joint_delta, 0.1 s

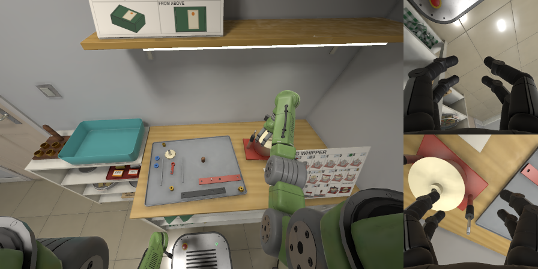R joints 22 15 62 32 51 -136 -96, 567 -394 1071, 3 -1 -100, -57 82 -3, 95, tips 19 -57 147, 18 54 147, -18 55 147, -18 -55 147. L joints -2 -18 -12 72 146 58 147, 129 255 606, -9 24 -97, -83 51 21, 40, tips 18 28 147, 18 -28 147, -18 -28 147, -18 28 147. Torso joints 837. Base. Camera 108 -5 1679, 64 -4 -77, -7 -100 0

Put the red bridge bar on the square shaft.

R473403545554513481447486t500506500i500489498m500489499r500511498 L500501500499500501500499i500500500m500500500r500501500 B500500500
